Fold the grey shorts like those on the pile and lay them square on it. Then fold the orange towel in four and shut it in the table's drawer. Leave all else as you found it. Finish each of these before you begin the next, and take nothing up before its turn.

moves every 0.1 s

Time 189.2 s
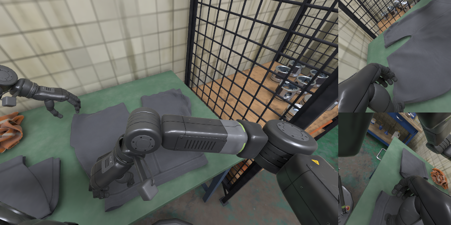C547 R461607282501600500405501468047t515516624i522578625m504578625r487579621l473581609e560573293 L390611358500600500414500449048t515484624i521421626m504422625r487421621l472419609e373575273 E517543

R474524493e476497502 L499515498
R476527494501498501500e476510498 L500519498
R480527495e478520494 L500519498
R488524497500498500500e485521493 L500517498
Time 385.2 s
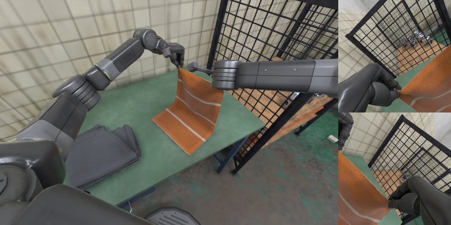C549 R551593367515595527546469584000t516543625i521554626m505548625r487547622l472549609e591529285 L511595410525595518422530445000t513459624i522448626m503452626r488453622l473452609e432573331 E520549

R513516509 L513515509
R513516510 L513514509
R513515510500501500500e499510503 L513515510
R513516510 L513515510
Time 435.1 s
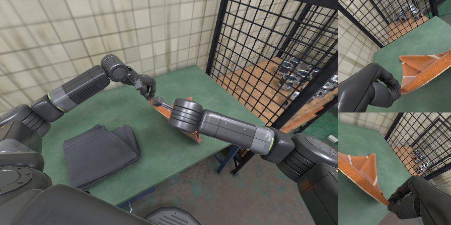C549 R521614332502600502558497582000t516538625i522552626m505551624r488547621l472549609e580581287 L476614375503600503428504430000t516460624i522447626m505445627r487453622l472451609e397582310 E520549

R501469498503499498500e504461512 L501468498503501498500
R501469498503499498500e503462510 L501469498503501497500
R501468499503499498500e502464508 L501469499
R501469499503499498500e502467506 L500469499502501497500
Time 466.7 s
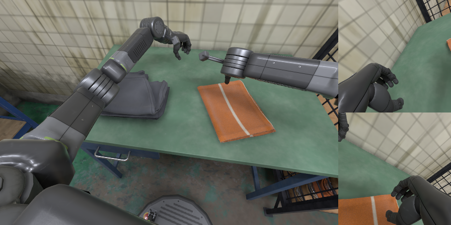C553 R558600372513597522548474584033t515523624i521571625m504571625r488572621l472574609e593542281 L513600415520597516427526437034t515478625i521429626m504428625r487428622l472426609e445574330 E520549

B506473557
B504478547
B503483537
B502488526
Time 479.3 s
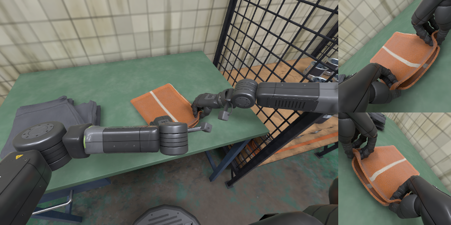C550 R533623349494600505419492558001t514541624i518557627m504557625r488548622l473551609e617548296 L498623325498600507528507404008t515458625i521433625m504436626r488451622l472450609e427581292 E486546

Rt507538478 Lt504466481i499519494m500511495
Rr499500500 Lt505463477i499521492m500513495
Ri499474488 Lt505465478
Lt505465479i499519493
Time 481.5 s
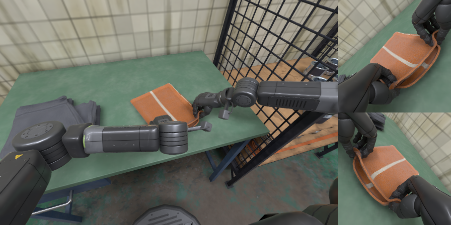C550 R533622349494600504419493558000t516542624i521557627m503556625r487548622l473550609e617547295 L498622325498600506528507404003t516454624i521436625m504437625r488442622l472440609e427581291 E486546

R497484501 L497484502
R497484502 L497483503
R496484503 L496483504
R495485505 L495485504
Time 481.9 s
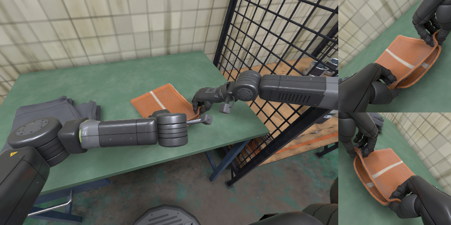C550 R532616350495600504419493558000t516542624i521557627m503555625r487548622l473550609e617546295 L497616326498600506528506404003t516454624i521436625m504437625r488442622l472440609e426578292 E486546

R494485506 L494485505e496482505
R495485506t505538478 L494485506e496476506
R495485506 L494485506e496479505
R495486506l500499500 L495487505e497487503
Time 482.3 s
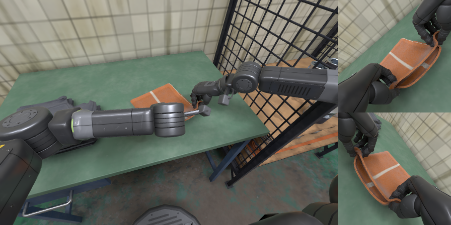C550 R530610353495600504419493558000t516542624i521557627m503555625r487548622l473550609e615544296 L495610329498600506528507404003t516454624i521436625m504437625r488442622l472440609e424570294 E486546

R495488504i498473488 L496489504e498489502
R497491503 L497491503e499489502
L498495501
Rm501490495r500499500
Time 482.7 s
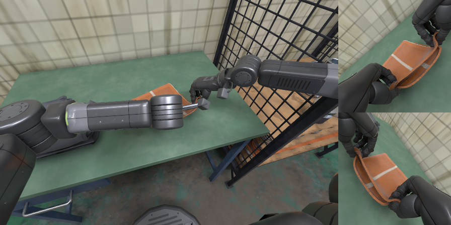C550 R529607355495600504419493558000t516542624i521556627m503555625r487548622l473549609e615543297 L494607331498600506528506404003t516454624i521436625m504437625r488442622l472440609e423566295 E486546

hold
hold
R498496500 L498497500
R497493502 L497494502
R495488505 L496489504
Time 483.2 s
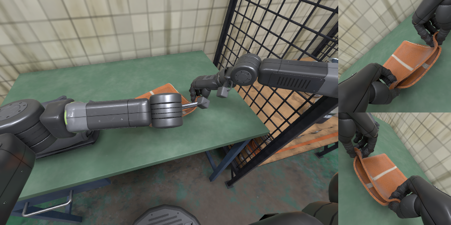C550 R528606355495600504419493558000t516542624i521556627m503555625r487547622l473549609e614542298 L494606331498600506528506404003t516454624i521436625m504437625r488442622l472440609e423566295 E486546

R493486506 L494486506e497483502
R492485507 L493484507e495476502
R492486508 L492485508e495479501
R492487509 L493487509
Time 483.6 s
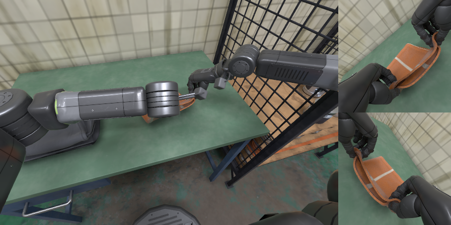C550 R526600359495600504419493558000t516542624i521556627m503555625r487547622l473549609e612540300 L491601334498600506528506404003t516454624i521436625m504437625r488442622l472440609e421559295 E486546

R491489510 L492489510
R490492512 L491492512
R489494513e488495511 L489495513501501500500
R489496513e487495511 L489497513
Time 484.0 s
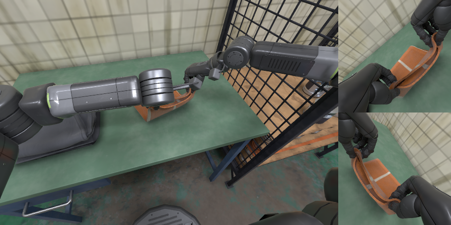C550 R522598364495600504419494558000t516542624i521556627m503555625r487547622l473549609e607539304 L488598340498600506528507404003t516454624i521436625m504437625r488442622l472440609e418557294 E486546

R489497513e487496511 L489497513
R490498513 L489497513
R490498513 L489498513
R489499513 L489499513
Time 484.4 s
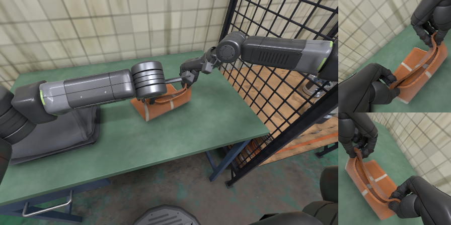C550 R518597370495600504419493558000t516542624i521556627m503555625r487547622l473549609e602538308 L484597345498600507527507404003t516454624i521436625m504437625r488442622l472440609e416556293 E486546

R489500513 L490500513
R490503512 L490503512
R491507511 L490507511
R492510510 L491510510
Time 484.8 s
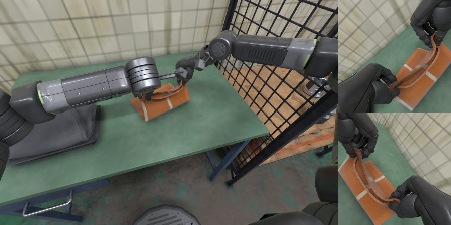C550 R514599375495600504419494558000t516542624i521556627m503555625r487547622l473549609e597539312 L480599351498600507527507404003t516454624i521436625m504437625r488442622l472440609e414557293 E486546

R492510510 L492511510
R492511509 L492511509
R492511509 L493511508
R492511509 L492511509
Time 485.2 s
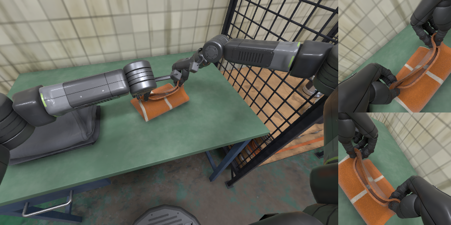C550 R511604379495600504419494558000t516542624i521556627m503555625r487547622l473549609e592541315 L477604355498600507527507404003t516454624i521436625m504437625r488442622l472440609e413560292 E486546

R492510509e488505507 L492511510
R492511509e486505508 L491511510
R492511510e487507507 L492511509
R492511510e486507507 L491511509
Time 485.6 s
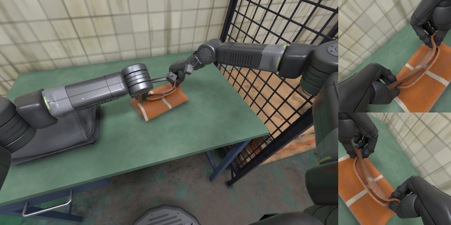C550 R508608384495600504419493558000t516542624i521556627m503555625r487547622l473549609e587544318 L474608359498600507527507404003t516454624i521436625m504437625r488442622l472440609e413562291 E486546

R493511508e488509506 L492511509
R494507507 L493508507
R496506504 L496506504
R498502502
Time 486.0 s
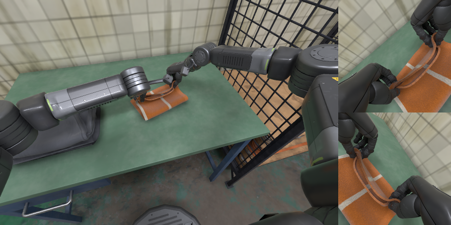C550 R506613387495600504419494558000t516542624i521556627m503555625r487547622l473549609e584547320 L472613363498600507527507404003t516454624i521436625m504437625r488442622l472440609e413564291 E486546

L499500499
hold
hold
L499498499
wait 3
R498499500 L499500500
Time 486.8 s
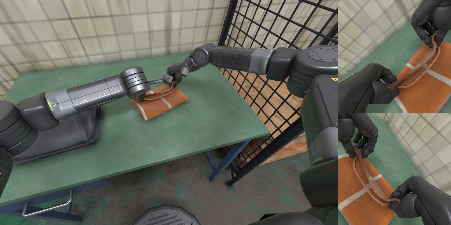C550 R506613387495600504419493558000t516542624i521556627m503555625r487547622l473549609e583547320 L472613363498600507527507404003t516454624i521436625m504437625r488442622l472440609e413564291 E486546

R497500501 L498501501
R496502502500500501500 L496503503501499500500
R496503503 L495504504
R496504504501500502500 L495504504501500501500
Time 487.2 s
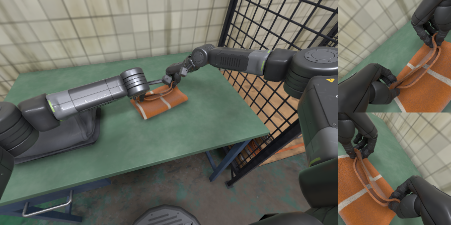C550 R505614388494600504419493558000t516542624i521556627m503555625r487547622l473549609e582548321 L470614365498600507528508404003t516454624i521436625m504437625r488442622l472440609e413565291 E486546

R495504505 L496504504502500501500
R496504505502501501500 L496504505
R495503505502501501500 L495504505502499500500
R495503505501500501500 L494503505502500500500
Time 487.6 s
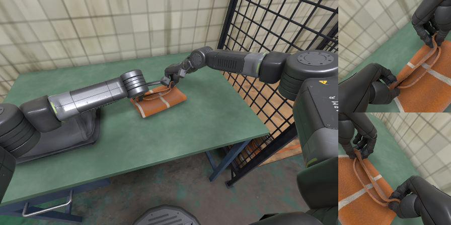C550 R503616391492599506420490559000t516542624i521556627m503555625r487547622l473549609e580551321 L469616367497600509528510405003t516454624i521436625m504437625r487442622l472440609e413566291 E486546

R495503505501500502500 L495504505502500500500
R495503505501500502500 L494503505502500501500
R496503504502500502500 L495503504502500501500
R496502503 L496502504
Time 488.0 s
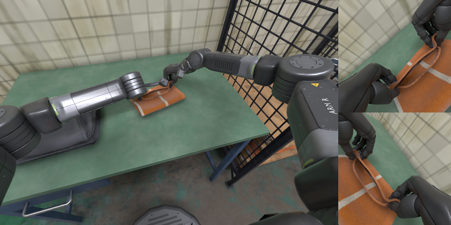C550 R501618393489599507420487559000t516542624i522556627m503555625r487547622l473549609e578554322 L467618369496599512528512405003t516454624i521436625m504437625r487442622l472440609e413567290 E486546

R497501503 L497501503502500500500
hold
hold
L499499499
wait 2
Rt504533482i498477490m501492496r500502500l499502500 Lt504471483i499517495m500510496r500498500l500498500
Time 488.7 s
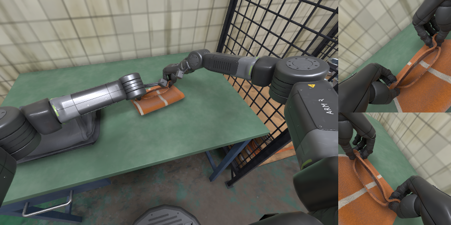C550 R500618395489599508420486558000t516542624i522556627m503555625r487547622l473549609e577554323 L466619371496599514528514405003t516454624i521435625m504437625r487442622l472440609e413568290 E486546

Rt501512493i499495497m501503499r500508500l497510501 Lt501492494i500506498m500502498r500492500l500492500
Rt499486500i500513500m501513500r498526502l498520501 Lt500517500i500495500m500493499r500488500l500490501
Rt499476501i500517499m501519501r499524500l500522500 Lt499526501i500490500m500489500l499486500
Rt499474501i500518498m501518501r501517500 Lt499527501i500489501m500489501r500490500l501490500
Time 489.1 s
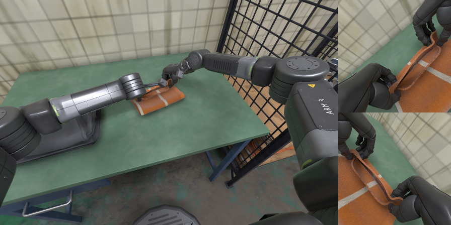C550 R500618395489599508420486558009t515538623i521562627m504562625r486563623l470563610e577554323 L466619371496599514528514405013t516461623i521434625m504433625r487433622l472431610e413568290 E486546

Rt500483500i500511498m500510500r502507498l501509499 Lt499517501i500492501m500494501
Rt500495500i500503500m500502500l501505499 Lt500506500i500498500
Rt500499500i500499500l501503500 Li500501500
Rr500501500 Lt500499500m500501500
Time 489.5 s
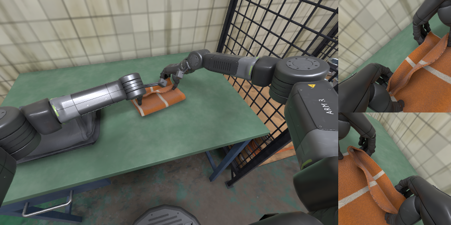C550 R501618395489599508420486558042t515518624i521575626m504575625r488574621l472576609e577554322 L466619371496599514528514405042t515482624i521425625m504425626r487425622l473423610e413568290 E486546

Rt500501500i500499500
hold
hold
hold
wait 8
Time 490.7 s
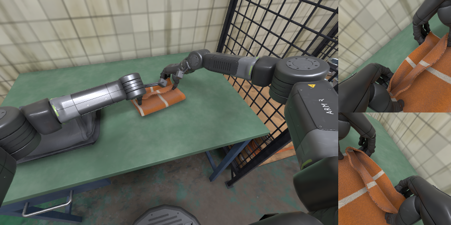C550 R501618395489599508420486559040t515519624i521574625m504574625r488575621l472577609e577554322 L466619371496599514528514405040t515481624i521426625m504426626r487425622l473423610e413568290 E486546

hold
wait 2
R498498499501500501500 L498498500
R496497501 L498497502
R494497504501499501500 L496496506501500500500
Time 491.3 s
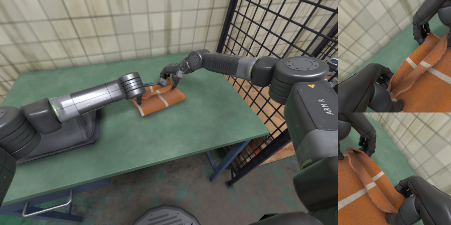C550 R500618395488599508420485558040t515519624i521574625m504574625r488575621l472577609e577555322 L466618371496599514528514405040t515481624i521426625m504426626r487425622l473423610e413568290 E486546

R492496506501499501500 L495496508502500500500
R492497507502500502500 L493497509502500501500
R492497507 L493497508502500501500
R493498508501500502500 L493497508502500500500
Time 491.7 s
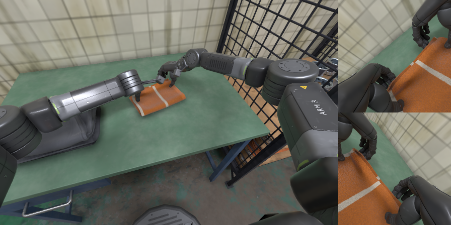C550 R497617399486598510420482558040t515519624i521574626m504574625r488575621l472577609e573557323 L464617375495599516528517405040t515481624i521426625m504426626r487425622l473423610e413567291 E486546

R493498508 L493497508502500500500
R493498508501500501500 L492499508502500501500
R493497509502500501500 L492499508502500501500
R493498509502500502500 L492499508502500500500
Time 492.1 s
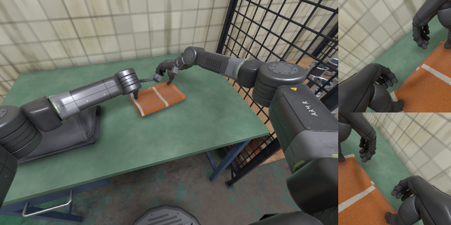C550 R494617403484598512420480557040t515519624i521574625m504574625r488575621l472577609e569559324 L461617379494598518527519406040t515481624i521426625m504426626r487425622l473423610e414567291 E486546

R493499508 L492499508502500500500
R493499508502500501500 L493499508502500500500
R493498508502500502500 L493499508503500501500
R493497507 L494498508
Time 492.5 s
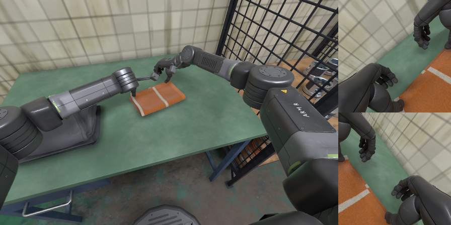C550 R492617406482597513421477557040t515519624i521574626m504574625r488575621l472577609e564562325 L458617383494598521527522406040t515481624i521426625m504426626r487425622l473423610e414568291 E486546

R494496506501500502500 L494496507502500501500
R495492505 L495492505
R498489502 L497489502501500500500e499492501
R498486500e496490502 L498487500
